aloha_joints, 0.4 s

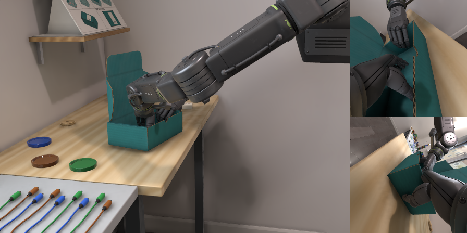R joints 54 37 -83 71 126 -27 -104, 576 -105 801, 43 20 -88, 0 97 22, 4, tips 13 33 103, 17 50 103, 3 49 105, -11 50 102, -23 52 91. L joints 54 19 -73 62 81 -45 -42, 579 25 797, 5 0 -100, -35 94 -2, 81, tips 12 11 103, 18 -89 104, 3 -90 105, -11 -90 102, -24 -88 86. Torso joints 761. Base. Camera 20 1153 1221, 37 -89 -28, -93 -37 -3
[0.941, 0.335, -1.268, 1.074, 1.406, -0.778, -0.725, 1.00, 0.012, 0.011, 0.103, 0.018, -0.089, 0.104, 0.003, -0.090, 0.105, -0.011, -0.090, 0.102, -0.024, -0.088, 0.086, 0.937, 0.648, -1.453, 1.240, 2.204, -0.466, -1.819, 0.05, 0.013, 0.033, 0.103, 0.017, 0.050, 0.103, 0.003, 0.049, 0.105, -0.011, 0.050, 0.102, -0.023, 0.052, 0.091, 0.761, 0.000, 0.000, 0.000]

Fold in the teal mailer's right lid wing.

[0.944, 0.304, -1.255, 1.008, 1.441, -0.787, -0.810, 1.00, 0.013, 0.011, 0.103, 0.018, -0.090, 0.104, 0.003, -0.090, 0.105, -0.010, -0.090, 0.102, -0.024, -0.088, 0.086, 0.925, 0.645, -1.439, 1.233, 2.210, -0.463, -1.836, 0.00, 0.015, 0.056, 0.091, 0.017, 0.048, 0.102, 0.004, 0.036, 0.099, -0.010, 0.045, 0.100, -0.023, 0.051, 0.091, 0.761, 0.000, 0.000, 0.000]
